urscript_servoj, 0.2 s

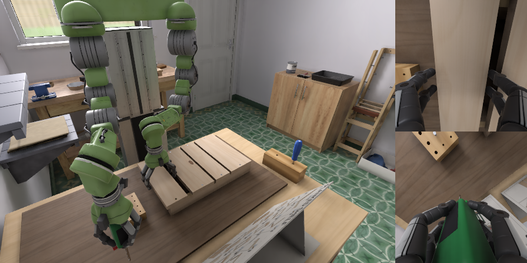R joints 13 9 58 41 50 -133 -17, 574 -311 172, 3 0 -100, 61 79 2, 18, tips 21 -16 144, 18 19 146, -18 16 145, -18 -17 145. L joints -49 -15 51 68 47 -131 8, 334 -95 76, -1 1 -100, -1 100 1, 98, tips 18 57 146, 18 -57 147, -18 -57 147, -18 57 147. Torso joints 785. Base. Camera 962 -322 700, -71 48 -52, 57 82 -1
servoj([0.2319, 0.1489, 1.0103, 0.7069, 0.8642, -2.3164, -0.2895]) # right
rq_move(218) # right
set_thumb([0.021, -0.016, 0.144]) # right
set_index([0.018, 0.019, 0.146]) # right
set_middle([-0.018, 0.016, 0.145]) # right
set_ring([-0.018, -0.017, 0.145]) # right
servoj([-0.8629, -0.2668, 0.8888, 1.1814, 0.8264, -2.2864, 0.1354]) # left
rq_move(57) # left
set_thumb([0.018, 0.057, 0.146]) # left
set_index([0.018, -0.057, 0.147]) # left
set_middle([-0.018, -0.057, 0.147]) # left
set_ring([-0.018, 0.057, 0.147]) # left
set_torso([0.785])
set_base([0.000, 0.000, 0.0000])

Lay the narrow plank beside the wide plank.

servoj([0.2320, 0.1481, 1.0134, 0.7066, 0.8663, -2.3194, -0.2875]) # right
rq_move(249) # right
set_thumb([0.019, 0.019, 0.120]) # right
set_index([0.018, -0.035, 0.104]) # right
set_middle([-0.018, -0.034, 0.103]) # right
set_ring([-0.018, 0.034, 0.103]) # right
servoj([-0.8865, -0.2380, 0.9017, 1.1295, 0.8219, -2.3351, 0.1822]) # left
rq_move(55) # left
set_thumb([0.018, 0.058, 0.146]) # left
